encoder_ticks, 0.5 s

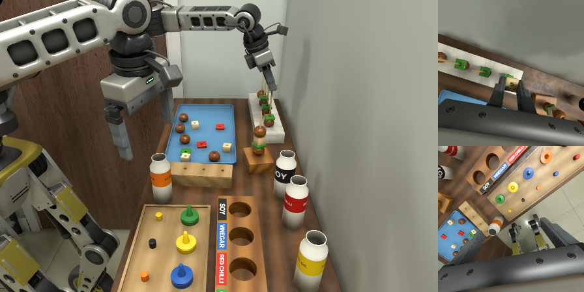R joints 111 25 -92 77 -70 97 -113, 497 -100 261, 1 9 -100, -24 -97 -9, 110. L joints 100 36 -98 44 -94 74 29, 662 393 180, 37 14 -92, 35 -94 0, 22. Torso joints 393. Base. Camera 743 -558 551, -21 82 -53, 97 25 0
3315,2335,1000,2920,1251,3146,764,110,3187,2461,932,2552,978,2888,2383,22,393,0,0,2048

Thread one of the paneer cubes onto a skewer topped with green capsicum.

3314,2334,1000,2918,1251,3147,763,110,3134,2472,927,2569,968,2835,2400,19,393,0,0,2048
